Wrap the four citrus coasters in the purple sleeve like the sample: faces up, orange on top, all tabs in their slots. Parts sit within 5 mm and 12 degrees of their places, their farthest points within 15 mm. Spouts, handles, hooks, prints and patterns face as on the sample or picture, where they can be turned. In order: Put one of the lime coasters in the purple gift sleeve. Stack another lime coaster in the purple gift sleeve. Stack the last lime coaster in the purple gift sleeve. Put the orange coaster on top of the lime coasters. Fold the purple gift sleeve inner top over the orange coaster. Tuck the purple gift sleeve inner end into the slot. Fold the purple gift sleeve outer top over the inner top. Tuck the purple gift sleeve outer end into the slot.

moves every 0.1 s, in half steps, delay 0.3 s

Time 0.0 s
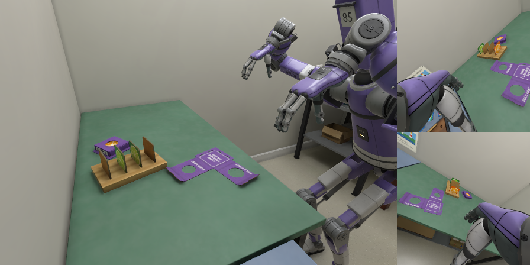C526 R566554498500600500403500476096t515488623i521606624m504606625r487607622e607546566 L563558374500600500597500524096t515512623i521394624m504394625r487393622e639548341

hold
R500496500 L500496500
R502486500e490498495 L500486500e490502503
R502472500e487492493 L502472500e485498507
R500464500e485484489 L502462500e485488509
R500458500e483480487 L500458500e485484511
R500462500500500502500e489478491 L500462500500500502500e489480509
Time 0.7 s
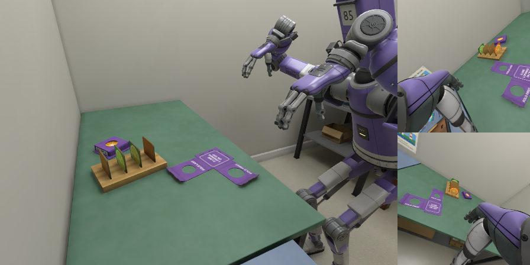C526 R566551498500600500403500476096t515488623i521606624m504606625r487607622e605545565 L563555374500600500597500524096t515512623i521394624m504394625r487393622e637548342

R500462500e495472494 L500462500e493474507
R500464500e495472494 L500462500e493474507
R500464500e495470494 L500462500e493472507
R500458500e497464494 L500458500e495466508
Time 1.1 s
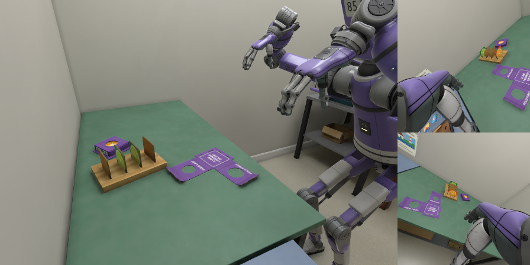C526 R566542498499600500403499476096t515488623i521606624m504606625r487607622e603540562 L563545374499600500597501524096t515512623i521394624m504394625r487393622e635543344

R500458500e497466494 L500460500e495466508
R502464500e496470496 L500464500e495472508
R500462500e498466496 L500462500e497468508
R500458500e500462496 L500456500e497464508
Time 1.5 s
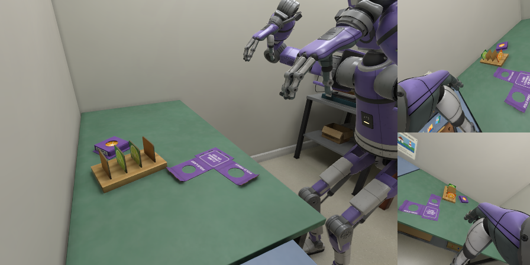C526 R566532498499600500403499476096t515488623i521606624m504606625r487607622e602533561 L564535374499600500597501524096t515512623i521394624m504394625r487393622e634536345

R500462500e500466496 L500462500e497468508
R500460500e498468494 L502462502e499468508
R500456500e500464494 L500458500e499464510
R500460500e502462496 L498458500e499464510
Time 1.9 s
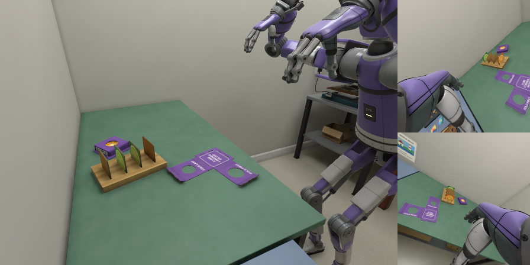C526 R567524498499600500403499476096t515488623i521606624m504606625r487607622e602525560 L564527374499600500597501524096t515512623i521394624m504394625r487393622e633529347

R500464500e506462498 L498462500e499466510
R498474500e506470498 L500476500e499478510
R498484500e504480500 L498488500500500498500e499488510
R498498498500500498500e502494498 L496500500e495500508
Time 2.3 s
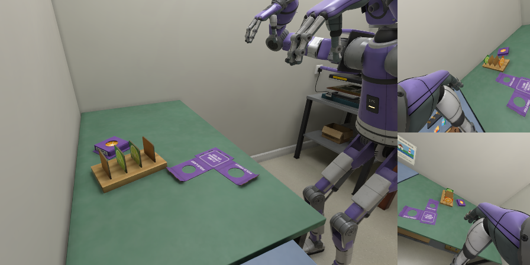C526 R567514498499600500403499476096t515488623i521606624m504606625r487607622e602517559 L563518374499600500597501524096t515512623i521394624m504394625r487393622e633521349

R498504500
hold
hold
hold
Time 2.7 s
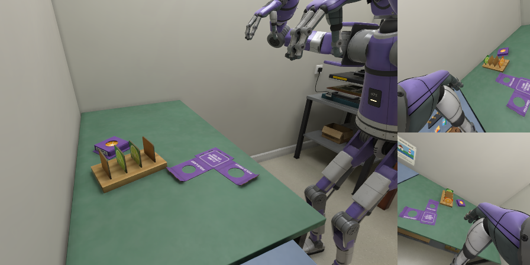C526 R566514498500600500403500476096t515488623i521606624m504606625r487607622e603515559 L563518374500600501597499524096t515512623i521394624m504394625r487393622e632521350

hold
B501498502
B502496504
B504493507
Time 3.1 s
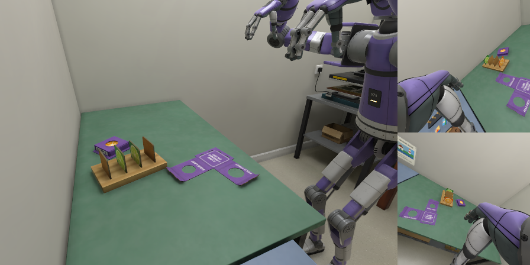C526 R566514498500600500403500476096t515488623i521606624m504606625r487607622e603515559 L563517374500600501597500524096t515512623i521394624m504394625r487393622e632521350

R498500502 B505490509
B507487512
B508484515
B509481518
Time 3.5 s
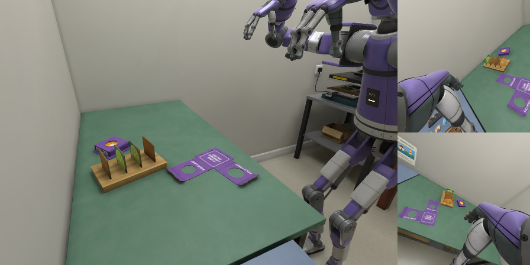C526 R563514498500600500403500474096t515488623i521606624m504606625r487607622e599515560 L563517374500600501597500526096t515512623i521394624m504394625r487393622e632521352

B510479519
B512477521
B513475524
B514473526
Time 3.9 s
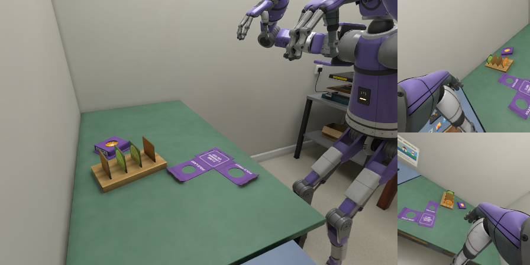C526 R556514498500600500405500469096t515488623i521606624m504606625r487607622e588515562 L562517375500600501595500531096t515512623i521394624m504394625r487393622e632521356

B516471528
B517469530
B517467531
B518466532
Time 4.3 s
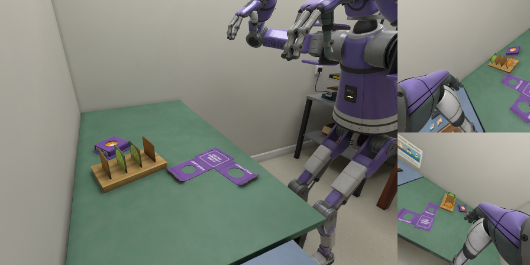C526 R544513498500600500408500462096t515488623i521606624m504606625r487607622e571515564 L560517375500600501592500539096t515512623i521394624m504394625r487393622e632521362

B519464534
B520464535
B520463536
B520463535
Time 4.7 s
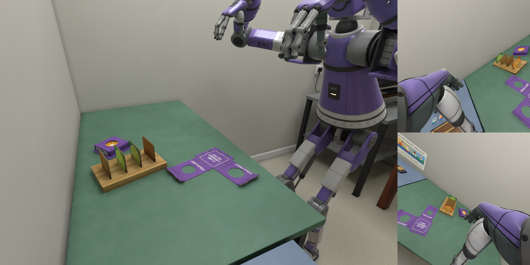C526 R530513497500600500412500453096t515488623i521606624m504606625r487607622e550515565 L557517376500600501588500547096t515512623i521394624m504394625r487393622e630521370

B520462536
B520462536
B521461537
B521462536
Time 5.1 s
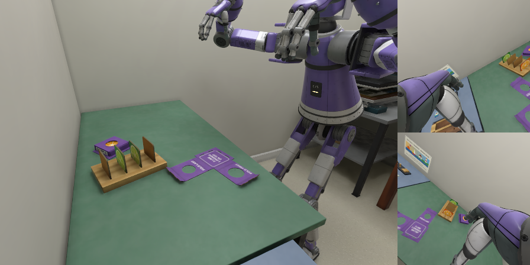C526 R514514493500600500418500443096t515488623i521606624m504606625r487607622e526515563 L554517376500600500582500557096t515512623i521394624m504394625r487393622e628521378

B520462536
B519464535
B519464535
B519465533
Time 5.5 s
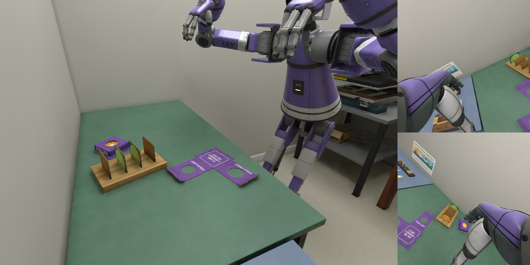C526 R497514488500600500425500434096t515488623i521606624m504606625r487607622e502515559 L551517376500600500575500566096t515512623i521394624m504394625r487393622e624521387

B519466533
B518467532
B516469529
B515471527
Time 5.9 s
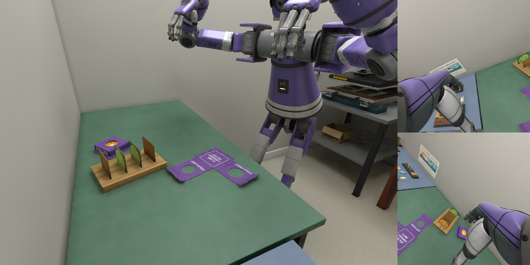C526 R482514480500600500433500426096t515488623i521606624m504606625r487607622e481515552 L549517375500600500567500574096t515512623i521394624m504394625r487393622e620521394

B514473525
B513476523
B512477522
B510480519
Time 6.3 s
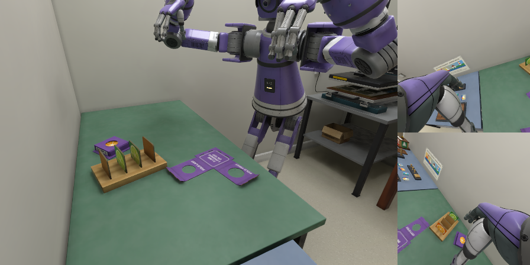C526 R472514474500600500439500421096t515488623i521606624m504606625r487607622e464515545 L547517375500600500561500580096t515512623i521394624m504394625r487393622e616521399

B509482517
B508485515
B506487512
B505490509
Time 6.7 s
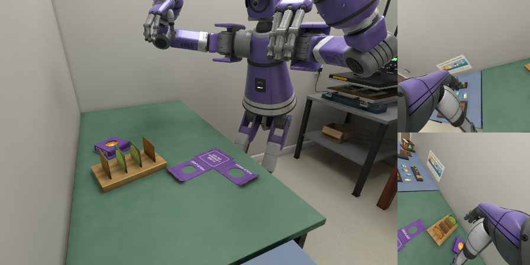C526 R465514469500600500443500418096t515488623i521606624m504606625r487607622e452515539 L546517375500600500556500583096t515512623i521394624m504394625r487393622e613521403

B504493507
B502496504
hold
hold
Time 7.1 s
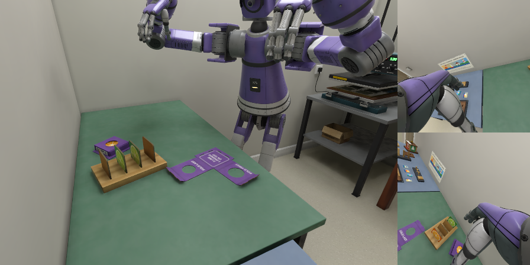C526 R462514466500600500446500416096t515488623i521606624m504606625r487607622e446515536 L545517374500600500554500584096t515512623i521394624m504394625r487393622e611521405

hold
hold
hold
hold
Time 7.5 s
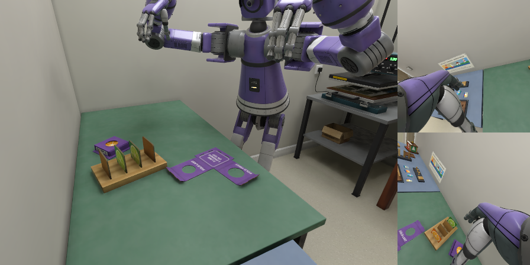C526 R462513466500600500446500416096t515488623i521606624m504606625r487607622e446515536 L545517374499600500554500584096t515512623i521394624m504394625r487393622e611521405

Lt500504499i500495498m500498499
Lt498512494i500487493m500491495r500495497
Lt501519489i500481488m500485491r500486492
Lt501519486i500482486m500484488r500483489
Lt502514489i500487489m500484488r500483487
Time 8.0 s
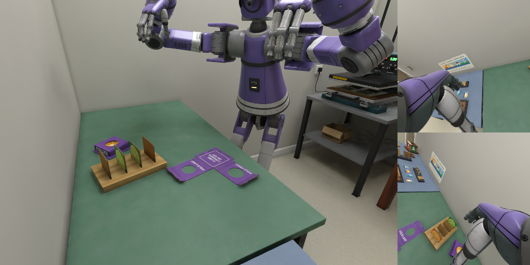C526 R462514466500600500446500416096t515488623i521606624m504606625r487607622e446515536 L545517374500600500554500584096t515514622i521392623m504393625r487393622e611521405

Lt499507493i500493492m500489491
Lt497503497r500493494
Lr500496497
Lt500500499
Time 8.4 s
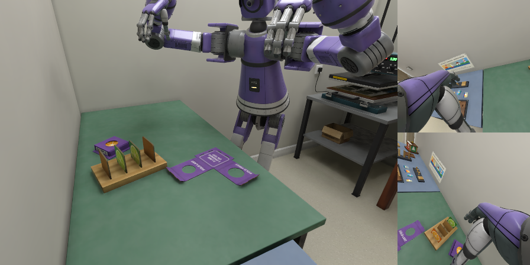C526 R462514466500600500446500416096t515488623i521606624m504606625r487607622e446515536 L545517374500600500554500584096t516535608i521372610m504374611r487374609e611521405

Rt500496499i500505498m500502499r500501500
Rt500488495i500514493m500509495r500506497
Rt499481489i500522486m500517489r500512493 Lt501500500
Rt499481486i500519485m500518486r500520486
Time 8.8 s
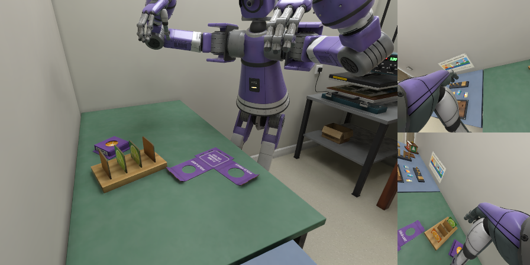C526 R462514466500600500446500416096t515486622i521608623m504607625r487607622e446515536 L545517374500600500554500584096t514536606i521371607m504369608r487369605e611521405

Rt500486487i500514488m500512490r500515489
Rt502493492i500507492m500509492
Rt501497497i500503496r500506494
Rr500504496
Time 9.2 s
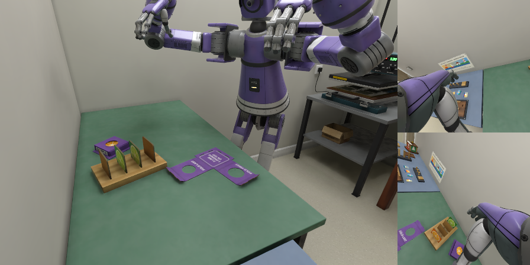C526 R462514466500600500446500416096t514466609i521627611m504625612r487625610e446515536 L545517374500600500554500584096t515536606i521371607m504369608r487369605e611521405

E499503
E495522
E487552
E479583
